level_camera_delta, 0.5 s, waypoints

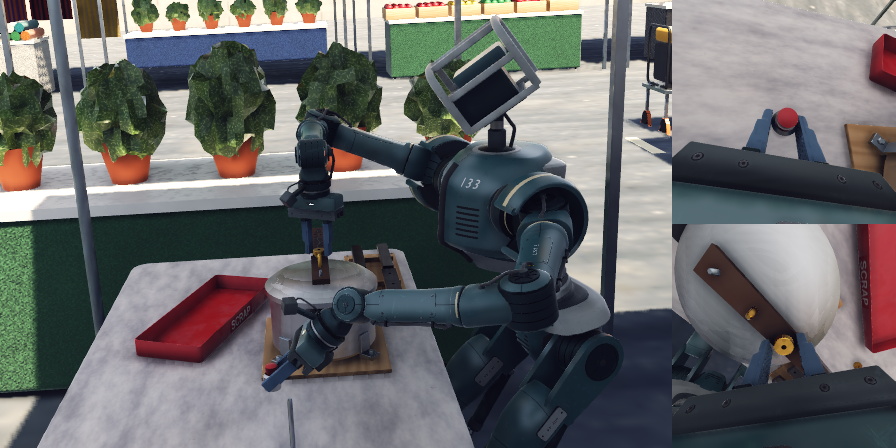R -67 592 1737, 1 100 1, -90 0 43, 34. L -151 713 1386, -74 67 7, 9 0 100, 31. Base. Camera 793, -1 30 96, 100 5 0

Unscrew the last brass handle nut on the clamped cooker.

R500500500501628502500 L500499500500500500469
